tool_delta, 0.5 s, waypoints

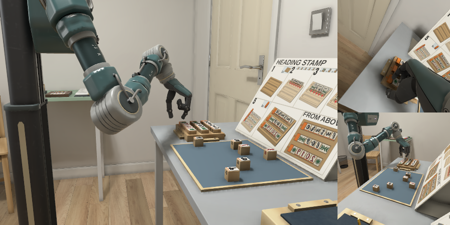R 33 203 948, -11 99 -1, 97 11 21, 18, tips 15 24 125, 15 69 126, 7 44 73, -10 40 66, -21 39 60. Base. Camera 263, 0 20 98, 100 0 0

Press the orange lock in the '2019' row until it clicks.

R498499519499501500499t499501499i500500500m499499501r500500499l500500500 B500499500
